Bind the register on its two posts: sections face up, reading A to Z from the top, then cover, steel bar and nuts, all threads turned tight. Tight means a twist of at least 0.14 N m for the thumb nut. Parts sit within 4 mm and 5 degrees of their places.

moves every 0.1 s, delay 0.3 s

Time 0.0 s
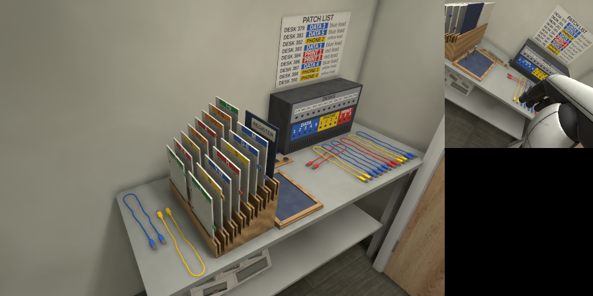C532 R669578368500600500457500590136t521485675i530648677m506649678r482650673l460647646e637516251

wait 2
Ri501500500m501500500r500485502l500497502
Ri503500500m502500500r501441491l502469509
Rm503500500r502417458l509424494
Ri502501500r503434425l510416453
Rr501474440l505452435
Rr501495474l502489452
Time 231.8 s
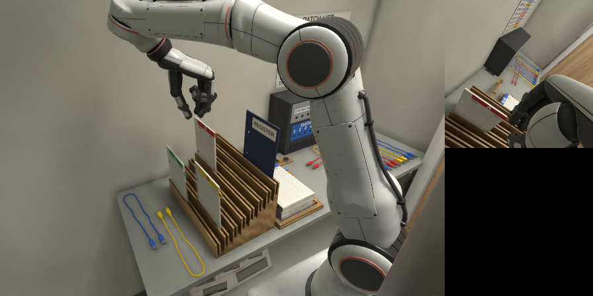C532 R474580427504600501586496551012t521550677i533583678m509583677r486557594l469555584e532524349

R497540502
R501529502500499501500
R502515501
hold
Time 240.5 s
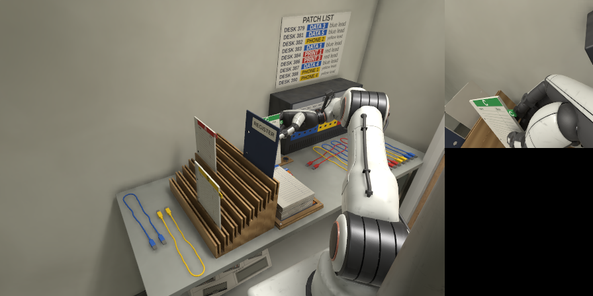C532 R550627477433526431430508571007t521553677i534582679m509581678r486557593l470555583e589573408

R500498499t501519494i498490497m500495496r500501496l500501497
R503495498497501498500t503529489i497486495m499491494r500500496l501500496
R507491497494502495500t503529488i497484494m499489494r500500496l501501496
R511493493488503489500t504527489m499486493r500500496l501501496
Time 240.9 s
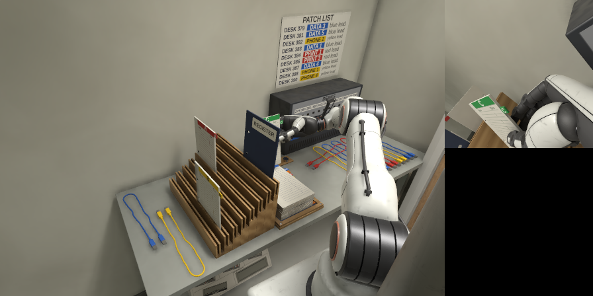C532 R550629477431517430430508571004t521553677i534580678m509576678r486557594l470555584e590577409

R515498488482505484500r500500496
R515503485479506482500r500501496l500501497
R514506484479506481500r500501496l500501497
R513510484479506480500
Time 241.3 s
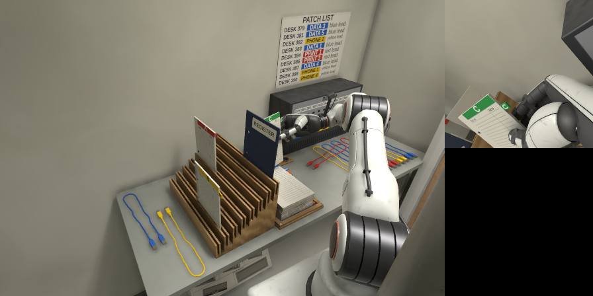C532 R553627476430517430434522572000t521557676i534578678m509577677r486557588l470557579e591573407

R512511483478506480500r500501496l500501497
R511513482478506480500
R510514481478506480500
R509515481479505480500r499502498l500501499
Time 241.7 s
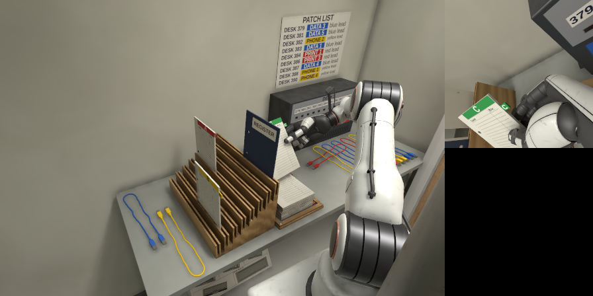C532 R560630470427515433453561564000t521557676i534578678m509577677r486558584l470558575e592562402

R509515482479505480500
R509515482478505481500
R508515482479505482500
R506512485483504485500
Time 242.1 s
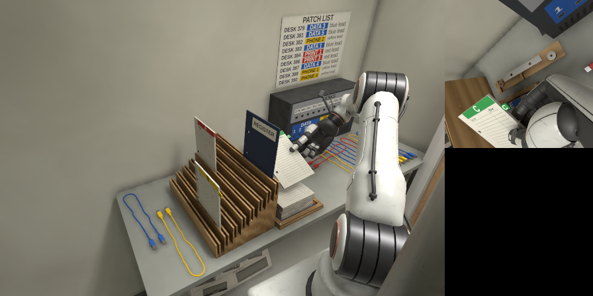C532 R565637463425515436482589542000t521557676i534578678m509577677r486559580l469559573e590556398

R504508489488502489500
R502504494493500494500
hold
hold
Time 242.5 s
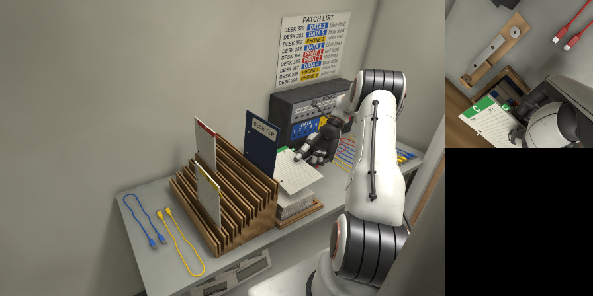C532 R569644456423517439511598514000t521557676i534578678m509577677r486560580l469560572e588555398

R499499499500499500500
hold
R499498498
R495492496500498502500
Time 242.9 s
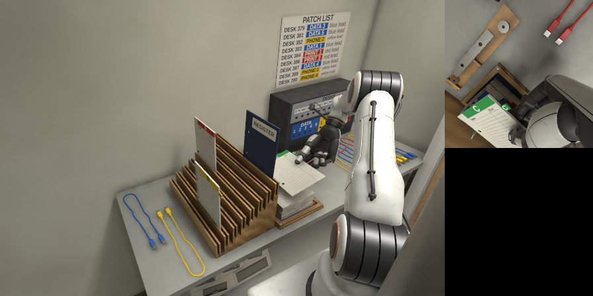C532 R570645455424518438516598508000t521557676i534578678m509577677r486560580l469560572e588556399

R490487494501497504500
R482490490501497504500
R478496488
R481503490
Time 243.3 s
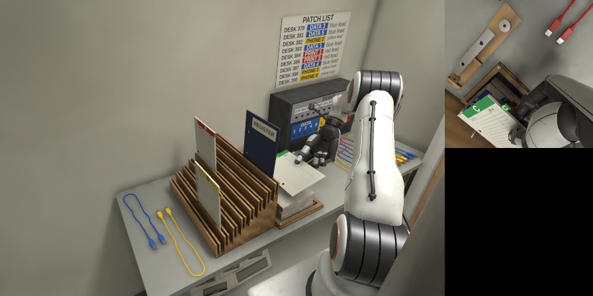C532 R569644454424517437515598508000t521557676i534578678m509577677r486560580l469560572e587555399

R490507493
R496509496t505526489r500501499
R498509498501500499500
R499507499502500497500
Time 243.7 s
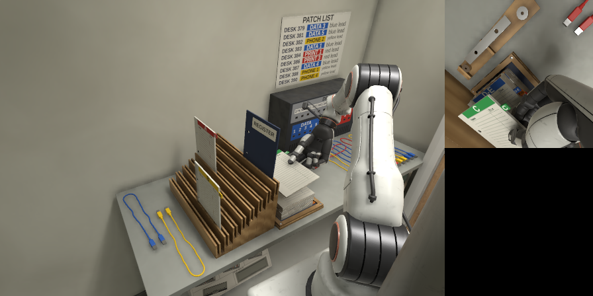C532 R561642450425515435512599509000t521557676i534578678m509577677r486560580l469560572e584551397

R499504499502501496500
R499502499
R500500499501500498500
hold
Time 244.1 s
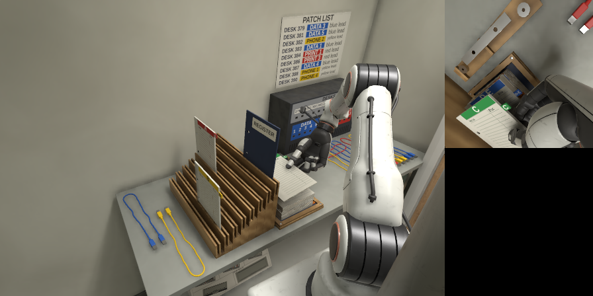C532 R560646450426517435513599510000t521557676i534577678m509577678r486561579l469560572e583551397

hold
hold
hold
R499499497
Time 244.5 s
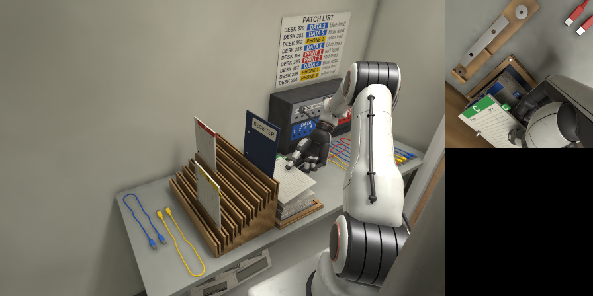C532 R560647450426520436517598512000t522557676i534577678m509576677r486561579l469560572e582550396

R498499497
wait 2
R498499497501500499500
R497499497501500498500t504520493i497489496m499490495
R497499497501500498500t501507498i499496499m500496498
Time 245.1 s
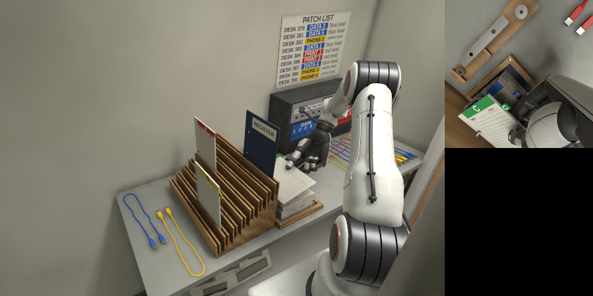C532 R560647450426521436517598512000t522557676i534577678m509577677r486561579l469560572e582550396

Rt500499500i500501500m500501500
Rt500499500i500501500m500501500
Rt500499500i500502500m500502500
Rt500499500i500502500m500503500
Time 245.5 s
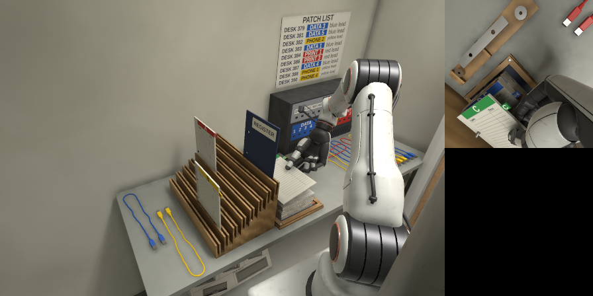C532 R560647450427523436519597513000t521556676i534578678m509577678r486561579l469560572e582548395

Rt500497499i500504499m500505500
Rt500497500i500503500m500506501
Rt500498500m500506501
Rm500507502
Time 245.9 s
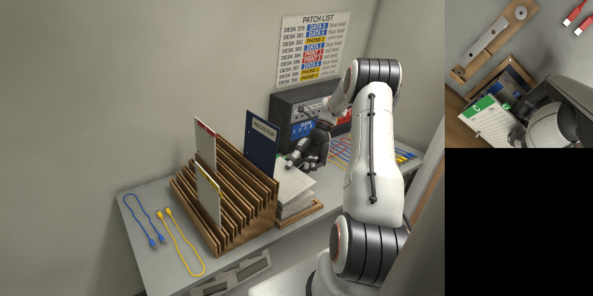C532 R560647449427524436520597514004t521554677i534580678m509578677r486561579l469560572e581548395

hold
Rm500507503
Rm501508503
Rr501500500l499500500
Rm501509503
hold
R504503501501500497500r499500500l501500500
R510505504504500493500m500510503
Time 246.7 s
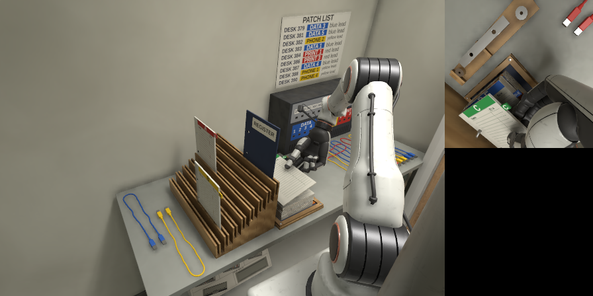C532 R559647449427524436520597514009t521551676i534583678m509580676r486561579l468560572e581547395

R515506506506500490500
R518505508506499489500
R520501510505499490500m500503501
R521496510504500492500m500496499
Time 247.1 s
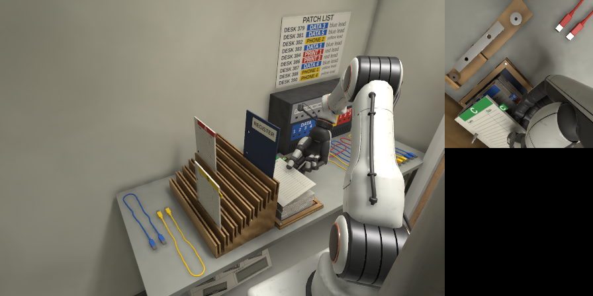C532 R562648451429532438527595518011t521551676i534583678m509582677r486561579l468560572e581546394

R517486507503500494500m500494498r500499501l501499501
R508474502503500496500r500499502l500499502
R495459494504500495500t500499500r500497509l501498504
R483448486505500493500m500499500r500498506l501497508
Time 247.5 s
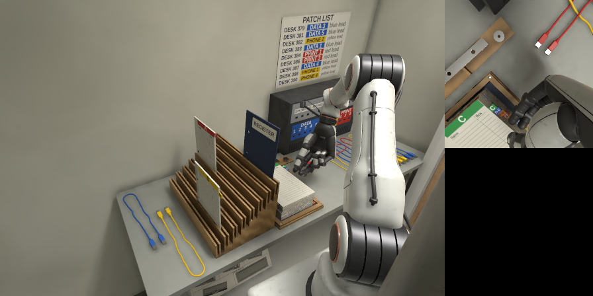C532 R571649456434545440539589524013t521551676i534583679m509587679r486561579l468560572e581545392

R476440482507500491500r500499504l501499505
R474436480507500491500r500500503l501500502
R474436480506500491500l501500502
R474438480506500491500r500500503
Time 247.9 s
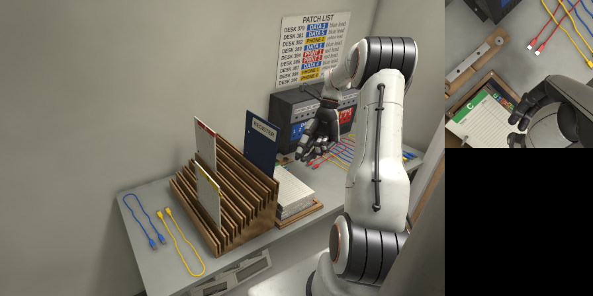C532 R568631453438555444547583530012t521550676i534583679m509583678r486558587l469556579e577535382

R471439478507500490500r500500503l500500502
R467439475507500490500r500500503l500500503
R462444472508500489500r500500503
R459450470509501487500l501499502
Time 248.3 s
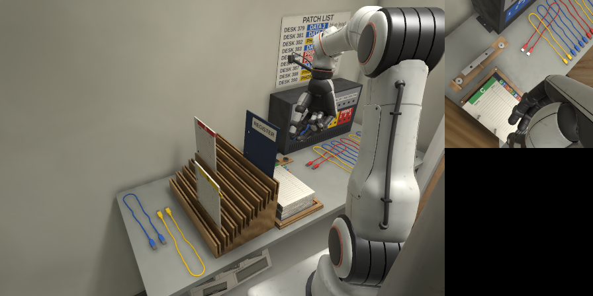C532 R558605445446570453559571538012t521550676i534583678m509583678r486558590l470556582e568521359

R457459468509501487500
R455466467509500487500
R455475467508500487500
R456483469508501488500
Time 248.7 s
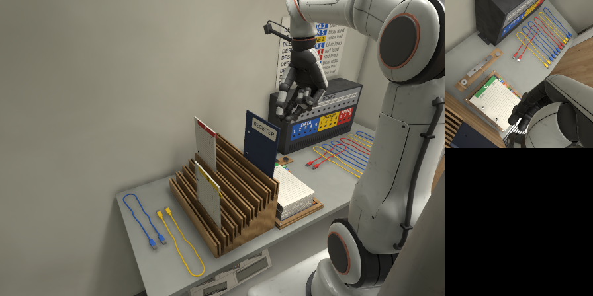C532 R542582433460585466572552546012t521550676i534583678m509583678r486558594l470556585e564516336

R458488470508501489500
R458493469508500489500
R457498469507500489500
R456503468507501488500
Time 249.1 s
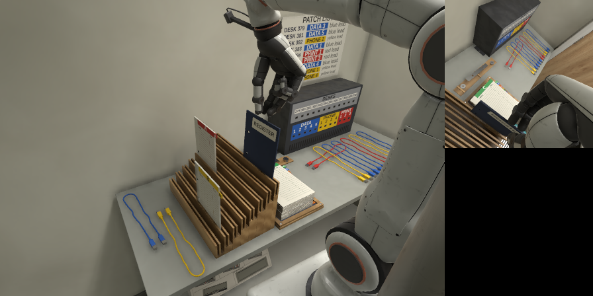C532 R525573419478595480581529551012t521550676i534583678m509583678r486558594l470555585e567516324

R455512467508501488500
R455522467508501488500
R461533470507500490500
R470541476505500492500
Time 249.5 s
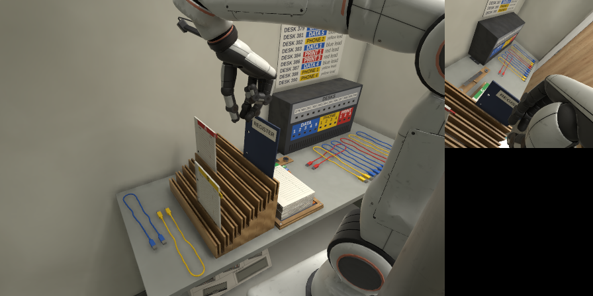C532 R508573406496600495585506553012t521550676i534583678m509583678r486558594l470555585e568515325

R480546482503500495500
R487548487501500498500
R495539493500500500500
R499527497
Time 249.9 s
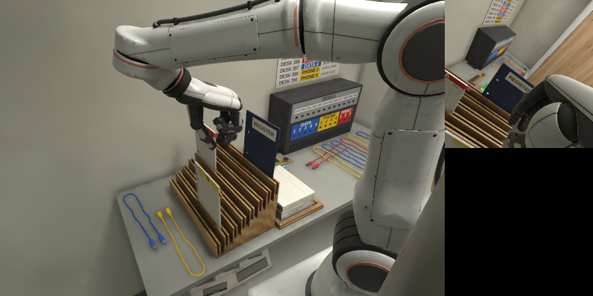C532 R494587395511599507585487551012t521550676i534583678m509583678r486558594l470555585e558516331

R501514498
hold
hold
hold
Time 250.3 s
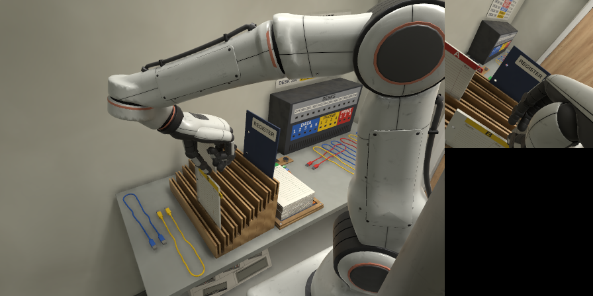C532 R491603392513599508585485551012t521550676i534583678m509583678r486558594l470555585e552516333

R501500500
hold
R502500501
R502500502
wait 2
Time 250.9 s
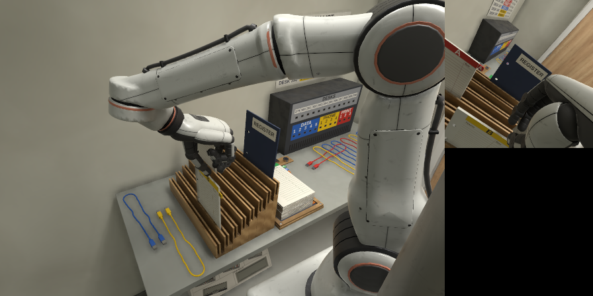C532 R491603392512599507585486551012t521550676i534583678m509583678r486558594l470555585e552516333

hold
R502511500
R503522501
R503525501500500499500
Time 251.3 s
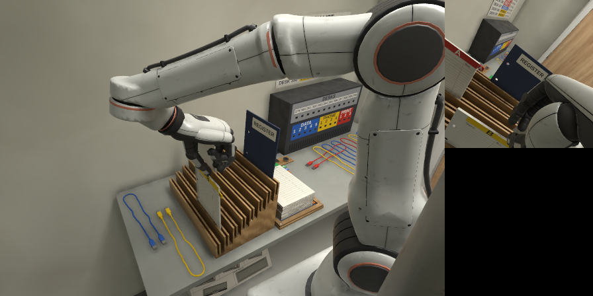C532 R491603392512599507585486551012t521550676i534583678m509583678r486558594l470555585e552516333

R502521500
R501518499
R501513500t500501500i499496499m500498500
R501507500t500504500i499493499m500495500
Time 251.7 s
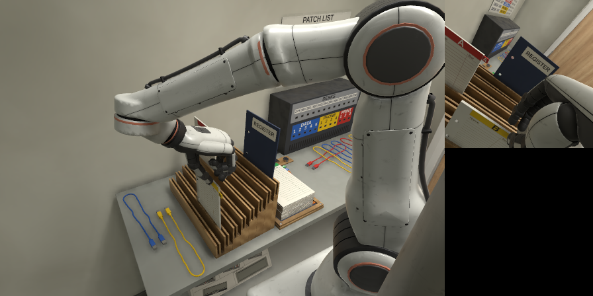C532 R492612393513599507584485551012t521550676i534583678m509583678r486558594l470555585e549517334

Ri500494500
Rt500503500i500496500m500495500
Rt500499500i500501500m500495500
Rt500500499i500499500m500500499
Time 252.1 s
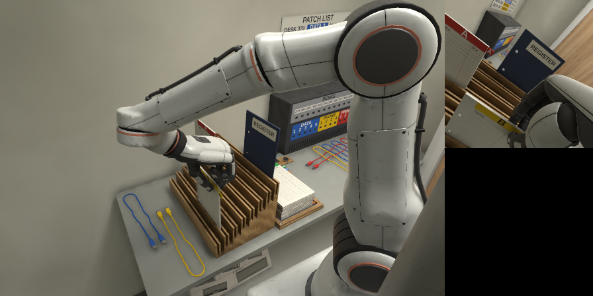C532 R492617392513599507585485551005t521552676i533578678m509579678r486558594l470555585e547517334

Rt501511497i499494498m500497498r500500498l500500498
R501500500t502522493i498489496m499493496r500500496l500500496
Rt503528489i497486494m499488494r500500496l501500496
Rt503526490r500500496l501501496
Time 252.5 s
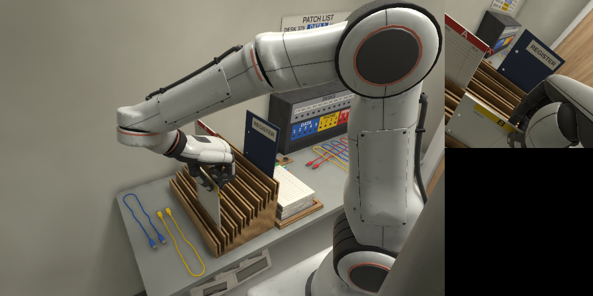C532 R492617392513599507585485551004t521552676i534577678m509577678r486558594l470555585e547517334

Rm499488494r499500496l501501496
Rr499500496
Rr500501496l500501497
R501498500499500501500
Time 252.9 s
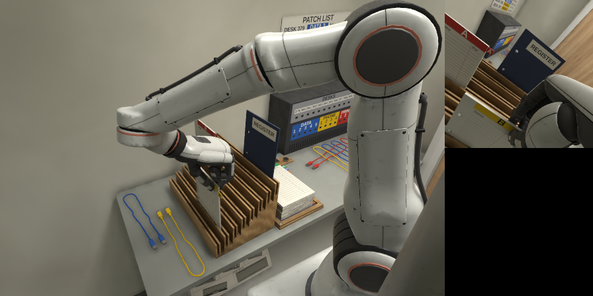C532 R491617392513599507585485551000t522555676i534576678m509576677r486557588l470556579e547517334

R503493501497500505500r500501496l500501497
R504485502496500508500
R506470502497500506500r499501497l500501497
R506457502498500503500
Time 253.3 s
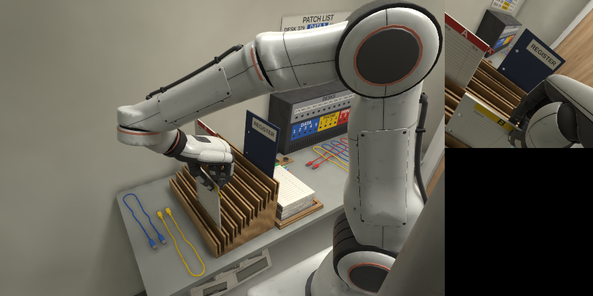C532 R491617392512599506585487551000t522555676i534576678m509576677r486558584l470557576e547517334

R508444504498500504500r500502498l500501499
R513436508497500506500
R517432510496500507500
R517434513496499506500
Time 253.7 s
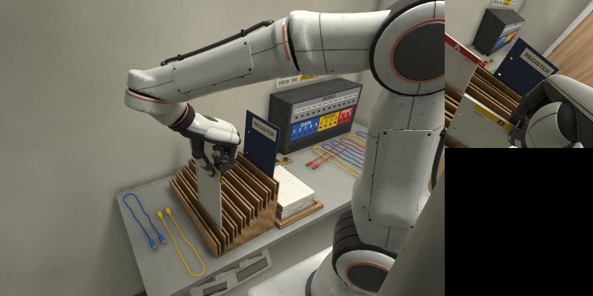C532 R493602393503600501585496552000t522555676i534575678m509576677r486559580l469559573e556516332

R519439522498495504500
R521442531499490502500
R523445537500488500500
R524449540501487499500
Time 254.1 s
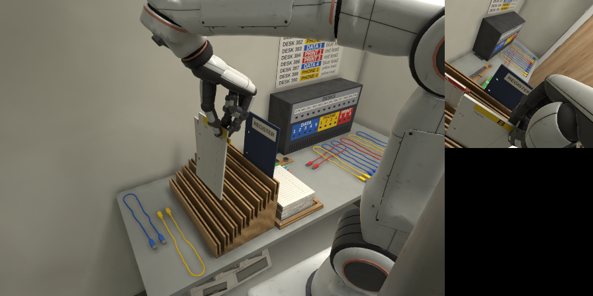C532 R499574398493600495584508553000t522555676i534575678m509576677r486560580l469559572e566515327

R524450541501486499500
R525449542502485500500
R526453545502484500500
R529458549501482500500
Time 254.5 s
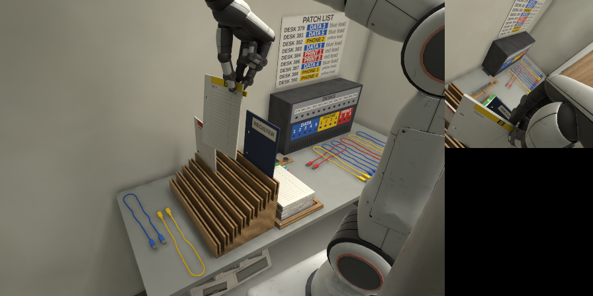C532 R508550415494600492572510568000t522555676i534575678m509576677r486560580l469559572e566515327

R530473553500478500500
R532487557500474501500
R532510556499472502500
R530530552498472502500
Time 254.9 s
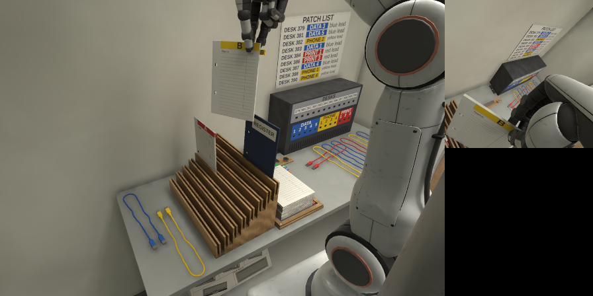C532 R519531434496599490552510585000t522555676i534575678m509576677r486560580l469559572e560516335

R525544545499473502500
R523553539500472502500
R520558532501473503500
R519560526502474503500
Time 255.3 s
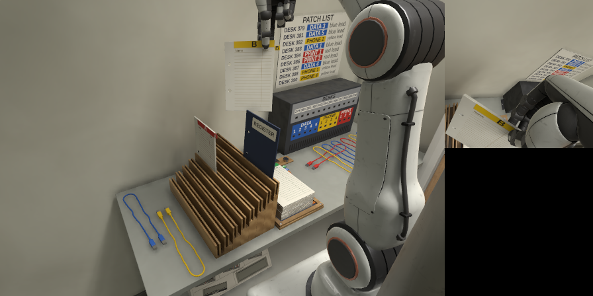C532 R532538458501599484512516598000t522555676i534575678m509576677r486560580l469559572e558518347

R517563519505473503500
R515566513507473504500
R513565507507475504500
R511564504507477504500
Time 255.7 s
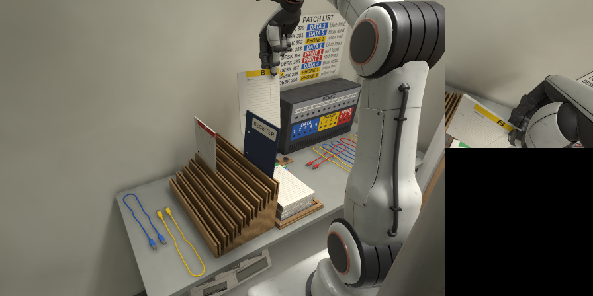C532 R540564472505599484470517594000t522555676i534575678m509576677r486560580l469559572e562519352

R508556502506482504500
R506546500504488503500
R503535499502493502500
R501526499501497501500
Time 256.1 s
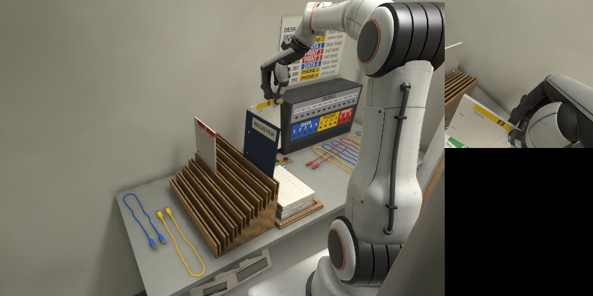C532 R546592476505600495437507578000t522555676i534575678m509576677r486560580l469559572e565519354

R500513499
R500503498
hold
hold
